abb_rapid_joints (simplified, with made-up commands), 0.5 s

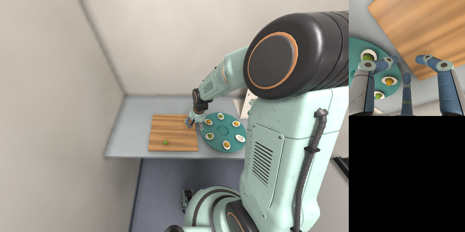R joints -12 24 119 -3 31 -15, 412 86 31, 1 0 -100, 87 49 1, 42, tips 0 -29 146, 25 14 146, -25 15 146. Torso joints 310. Base. Head 0 54. Camera 42 210 642, 58 0 -81, 0 -100 0
MoveAbsJ [-11.9,24.2,118.9,-2.8,31.3,-15.0], v10, fine, tool0;
g_MoveTo 41.7;
Set_thumb [0.0,-28.7,146.4];
Set_index [25.0,14.4,146.4];
Set_middle [-25.0,14.6,146.4];
Set_torso [309.6];
Set_base [0.0,0.0,0.0];
Set_head [0.0,54.4];

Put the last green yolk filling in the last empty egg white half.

MoveAbsJ [-27.6,23.8,122.0,-4.7,29.1,-5.6], v300, fine, tool0;
g_MoveTo 41.6;
Set_thumb [0.0,-28.8,146.4];
Set_index [25.1,14.3,146.3];
Set_middle [-25.2,14.6,146.4];
Set_base [0.1,0.0,0.0];
Set_head [-0.1,54.4];
